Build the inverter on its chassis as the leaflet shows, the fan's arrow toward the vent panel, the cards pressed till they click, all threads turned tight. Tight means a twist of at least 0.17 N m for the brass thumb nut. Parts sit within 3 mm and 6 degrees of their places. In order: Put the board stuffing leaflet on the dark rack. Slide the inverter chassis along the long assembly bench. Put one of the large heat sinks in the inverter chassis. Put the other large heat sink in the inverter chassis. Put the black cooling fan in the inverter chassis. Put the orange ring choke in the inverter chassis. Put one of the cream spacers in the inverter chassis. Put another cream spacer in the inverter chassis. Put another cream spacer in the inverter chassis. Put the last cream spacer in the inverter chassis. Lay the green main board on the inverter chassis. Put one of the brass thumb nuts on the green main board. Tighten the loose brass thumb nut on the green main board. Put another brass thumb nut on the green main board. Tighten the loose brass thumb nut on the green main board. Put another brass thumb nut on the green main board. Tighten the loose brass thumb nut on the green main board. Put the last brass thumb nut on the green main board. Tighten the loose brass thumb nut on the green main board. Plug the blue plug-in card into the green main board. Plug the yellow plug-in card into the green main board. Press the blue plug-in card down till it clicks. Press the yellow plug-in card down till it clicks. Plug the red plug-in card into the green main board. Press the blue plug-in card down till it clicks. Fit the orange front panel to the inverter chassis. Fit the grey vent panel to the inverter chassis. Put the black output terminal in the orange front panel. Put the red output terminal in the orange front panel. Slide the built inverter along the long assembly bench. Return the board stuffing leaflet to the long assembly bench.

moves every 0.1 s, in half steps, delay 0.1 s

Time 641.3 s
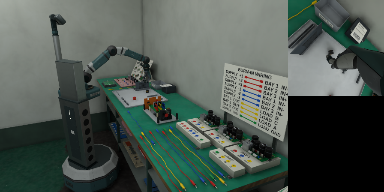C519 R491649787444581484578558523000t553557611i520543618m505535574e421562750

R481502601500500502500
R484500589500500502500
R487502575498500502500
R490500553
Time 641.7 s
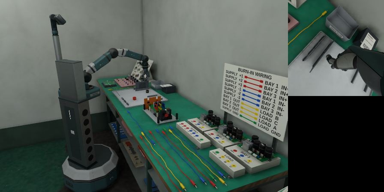C519 R488650807443580483577560523000t553557611i520543618m505535574e422568761

R494500534
R497500516500502500500
hold
R500500500500500500500
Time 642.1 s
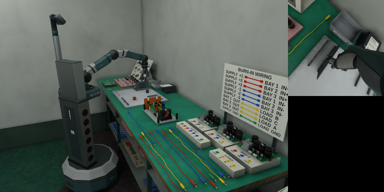C519 R487650814442580483577560523000t553557611i520543618m505535574e422573765

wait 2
R498514502t500499500
R498526504500498500500
R498534504
R500532502
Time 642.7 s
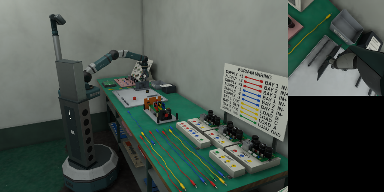C519 R486652814442580483576560523000t553556611i520543618m505535574e423574766

R498526502
R498518504
R500510504
hold
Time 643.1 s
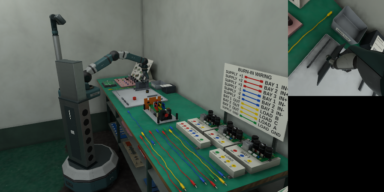C519 R486658815442580482576560523000t553556611i520543618m505535574e423575766

hold
hold
Rt488507499
hold
Rt488506499
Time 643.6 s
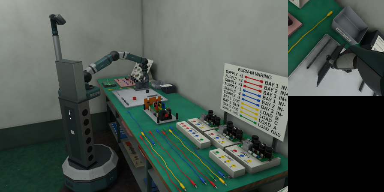C519 R486658815443580482576560523000t550557612i520543618m505535574e423576767

Rt489504499
Rt489504500
Rt488503500
Ri499500500
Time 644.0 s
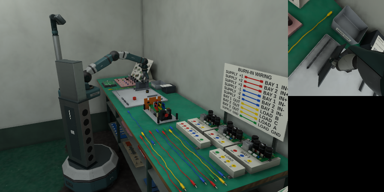C519 R486658815442580483577560523000t540561611i520544618m505535574e423576766

Rt489501501
Rt491500501
R500502500
hold
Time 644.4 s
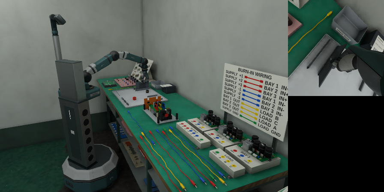C519 R486658815442580483577560523000t537562611i519544618m505535574e423576766

hold
R500494500
R500486500
R500476500
R500470498
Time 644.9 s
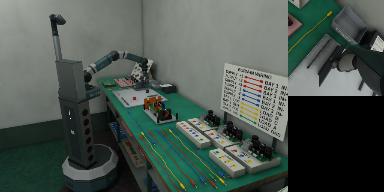C519 R486657815442580483576560523000t537562611i519544618m505535574e423575766

R507464490500500500500
R516458477500504500500
R527446458500508500500
R534436442500512500500
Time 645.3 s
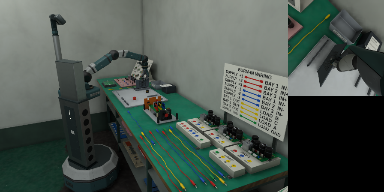C519 R487650812442580483577560522000t536562611i519545619m505535574e423573764

R538432434500514500500
R538432434500514500500
R538432434500514500500
R538434436500514500500
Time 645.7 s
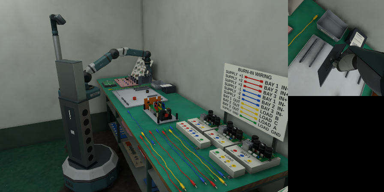C519 R496634798441580490579560514000t536562611i519545619m505535574e425569756

R534442442500512502500
R527452452500508502500
R520466467500506500500
R511476479500504500500
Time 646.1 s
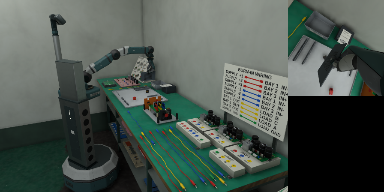C519 R503623787440580494580560507000t536562611i519545619m505535574e429572751

R505490490
hold
hold
R500498500
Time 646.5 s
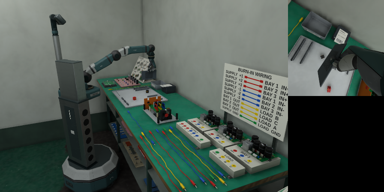C519 R504621785440580495580560506000t536562611i519545619m505535574e429573751

hold
B500500505
B500500514
B500500525
R498498504 B500500535
B500500544
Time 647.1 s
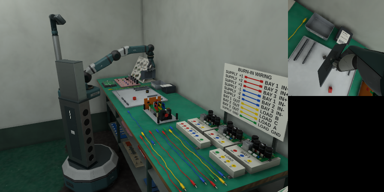C519 R500621792440580492579560510000t536562611i519545619m505535574e427573756

B500500553
B500500560
R500500502 B500500567
B500500572
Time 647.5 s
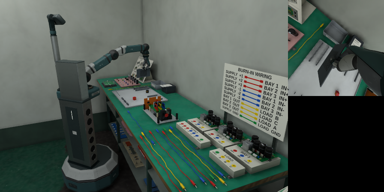C519 R485620815442580483576560523000t536562611i519545619m505535574e418573768

B500500577
R498500500 B500500580
B500500583
B500500583
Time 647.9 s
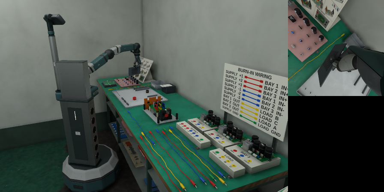C519 R458621843448580470569560539000t536562611i519545619m505535574e404573782

R500498500 B500500583
B500500581
B500500577
B500500573
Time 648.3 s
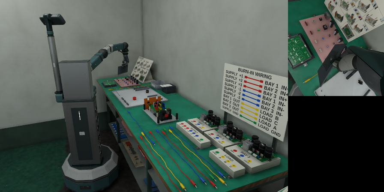C519 R428621863455580460559560553000t536562611i519545619m505535574e390573790

B500500567
B500500560
B500500552
R502498498 B500500544
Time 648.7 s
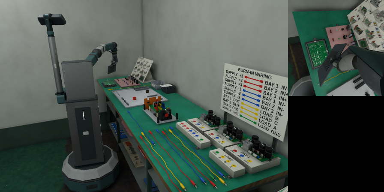C519 R397621875464580452548560564000t536562611i519545619m505535574e374573796

B500500535
R504500500 B500500526
B500500515
R504500500500502500500 B498500506
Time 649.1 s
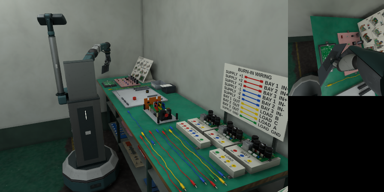C519 R378621879470580448540560569000t536562611i519545619m505535574e364573799

B491500500
B479500499
B466500499
B454500500
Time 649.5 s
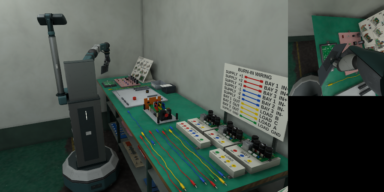C519 R379621876470580448540560569000t536562611i519545619m505535574e365573795

B444500500
B438500501
B436500501
B436500500
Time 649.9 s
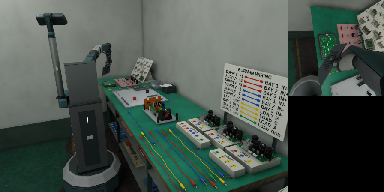C519 R388620851470580448540560569000t536562611i519545619m505535574e376573768

B439500500
B445500500
B454500501
B465500500
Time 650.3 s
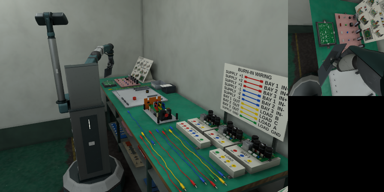C519 R398620828470580448540560569000t536562611i519545619m505535574e385573746

B478500500
hold
B499500496
B501500489
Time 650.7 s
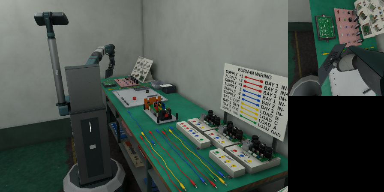C519 R401620821470580448540560569000t536562611i519545619m505535574e387573741

B501500480
B500500473
R502500500 B500500466
B500500459
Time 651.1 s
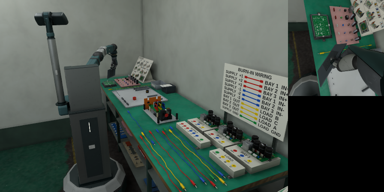C519 R408621820467580449543560567000t536562611i519545619m505535574e391573740

B500500452
B500500446
R502498498 B500500440
B500500435
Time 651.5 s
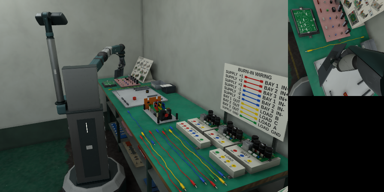C519 R431621814461580454552560560000t536562611i519545619m505535574e402573737

B500500430
B500500426
R500500500 B500500422
B500500419
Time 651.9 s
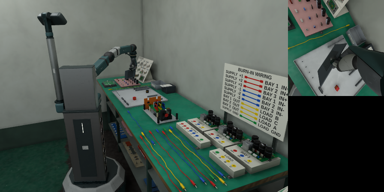C519 R462620799452580463563560549000t536562611i519545619m505535574e418573730

B500500416
B500500414
B500500414
B500500414
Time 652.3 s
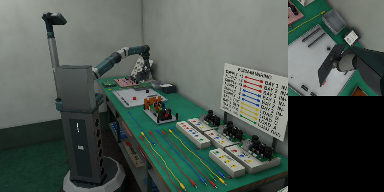C519 R494621774445580476573560532000t536562611i519545619m505535574e435573717

B500500414
B500500414
B500500416
B500500419
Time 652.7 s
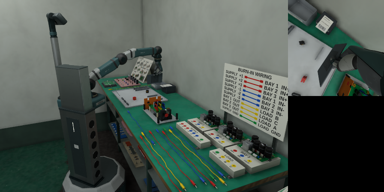C519 R520621740440580490579560513000t536562611i519545619m505535574e449573700

B500500422
B500500426
B500500430
B500500435
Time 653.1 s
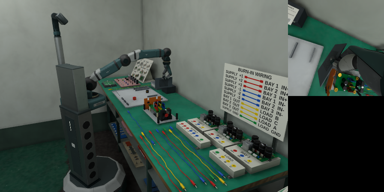C519 R537621700440580506579560492000t536562611i519545619m505535574e458573677

B500500440
B500500447
B500500453
R500498502 B500500460
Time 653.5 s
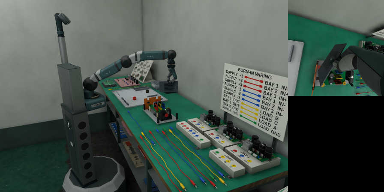C519 R542621672442580516577560479000t536562611i519545619m505535574e461573663

B500500466
R500500502 B500500474
B500500481
B500500489
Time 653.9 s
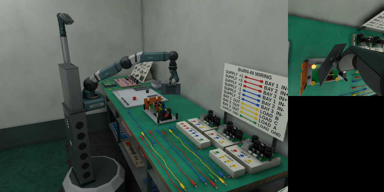C519 R543621657444580521575560472000t536562611i519545619m505535574e461573657

R500498502
hold
hold
hold
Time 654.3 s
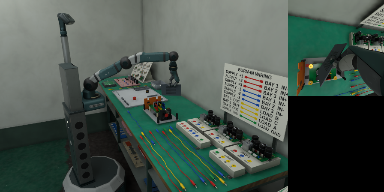C519 R543620654444580522574560471000t536562611i519545619m505535574e461573656

R495506478500490498500
R491512453500480496500
R485518425498468496500
R482524409498460494500
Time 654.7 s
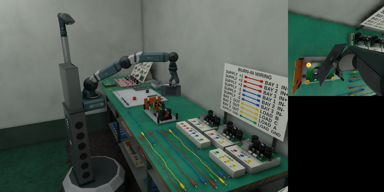C519 R542622650444581518577559476000t536562611i519545619m505535574e460571654

R481528399496456494500
R479528396496454494500
R479528398494454494500
R478532404494456494500
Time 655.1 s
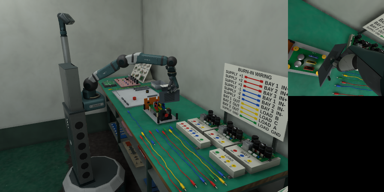C519 R538628626445583496583555503000t536562611i519545619m505535574e456567644

R483542427494466496500
R489550451496478498500
R496546476498488500500
R499532490
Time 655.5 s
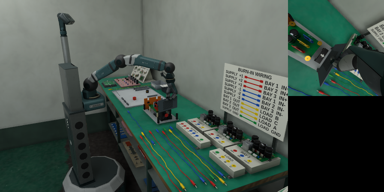C519 R535638611449584482582554519000t536562611i519545619m505535574e455568640

R500514498
R500504502
hold
hold
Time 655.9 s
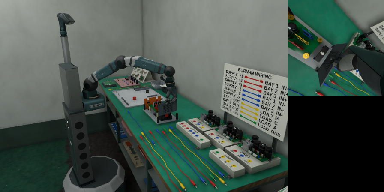C519 R535641611449584481582554520000t536562611i519545619m505535574e455568639

R500498500
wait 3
R498500498500504498500
R496504496500508498500
R496508496500508498500
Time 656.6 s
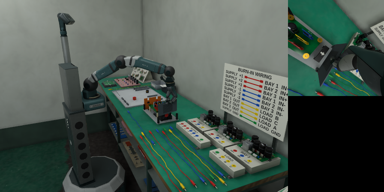C519 R534641610450584482583553518000t536562611i519545619m505535574e454568639

R498510496500506500500
R498508498
hold
R500506500
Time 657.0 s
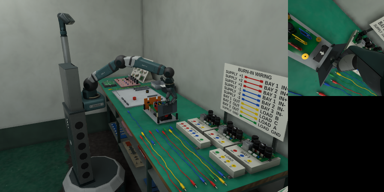C519 R534643610449585484583553516000t536562611i519545619m505535574e454568639

R500510500
R500514500
R500512500
hold
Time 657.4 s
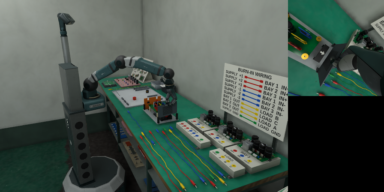C519 R534645610449585484583553516000t536562611i519545619m505535574e455568639

hold
hold
R502520506
R503538510500498500500
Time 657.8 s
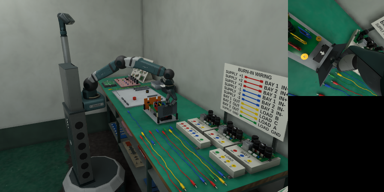C519 R534646610449585484583553515000t536562611i519545619m505535574e455569639

R501548514500496500500
R499552512
R500546506
R504528504
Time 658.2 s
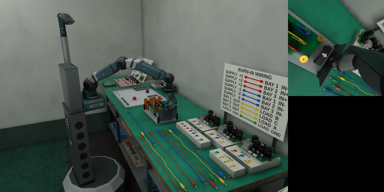C519 R535654612450585483583553517000t536560612i519545619m505535574e456570640

hold
hold
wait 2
Rt506481508i501496498
Rt506481509i501495497
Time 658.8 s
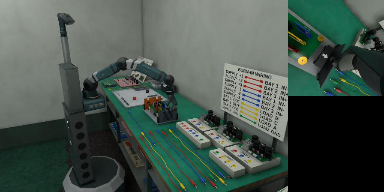C519 R535657613450585483583553517000t537561611i519545619m505535574e457572640

R500502502t506480508i500493496
Rt507479505
Rt508491501i499498499
Rt508500498i501503502
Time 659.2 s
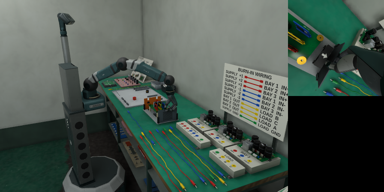C519 R535657612450585484583553516000t544540620i520539615m505535574e457572639

Rt509508496i502508505
Rt509508495i500509505
Rt509506495i500510505
Rt509504495i500507503
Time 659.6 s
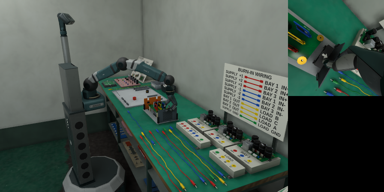C519 R535657613450585483583553517000t557541617i521546619m505535574e457572640

Rt508503495i499502500
Rt508502496i500494497
R498500498t514504491i500491495
R500498496t508505494i500494497
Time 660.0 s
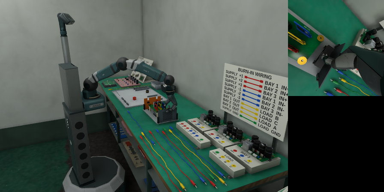C519 R535657613450585483583553517000t567545611i520547619m505535574e457572640

R500492494t504505496i500496498
R500478496t498503500
R500462502t496502501i500500501
R497452514500502500500t496502502i500501501
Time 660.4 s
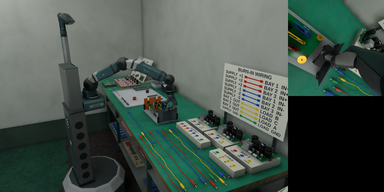C519 R535654612450585483583553517000t573550606i521541617m505535574e456570640

R494452530502504500500t496501502
R488466565502510500500i500501500
R480484597504514502500
R476494615504516502500t499501500
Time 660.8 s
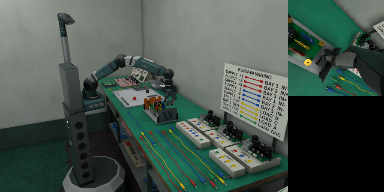C519 R534646619449585486584553514000t569551608i520543618m505535574e454565643

R476498617504516502500
R476500617504516502500
R476500619504514502500
R476500619502514502500
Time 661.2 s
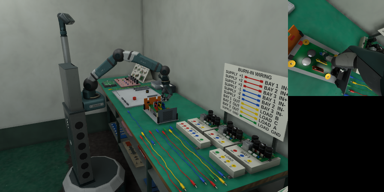C519 R529645644447584494584554506000t568551608i520543618m505535574e449557653

R474500617502514502500
R474500617502514502500
R476500617502512502500
R476500619502512502500
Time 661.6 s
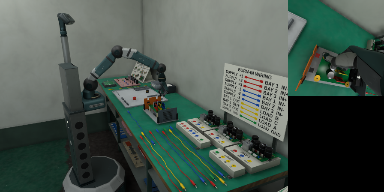C519 R523645669445584501584555499000t568552608i520543618m505535574e445552663

R476500619502512502500
R476500617502512502500
R476502617502512502500
R474502617502512502500
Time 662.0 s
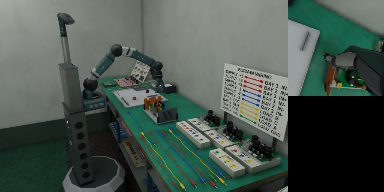C519 R518645694445583507583556493000t568552608i520543618m505535574e443551673

R474500617502512502500
R476500619500512502500
R476500619500512502500
R474500617500512502500
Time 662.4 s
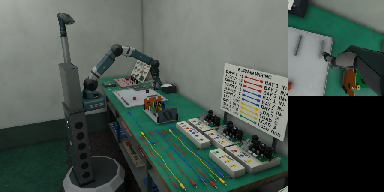C519 R512646722444582513580558485000t568552608i520543618m505535574e442554686

R474500617500512502500
R476502617500514502500
R476510615500514502500
R477524609500514502500
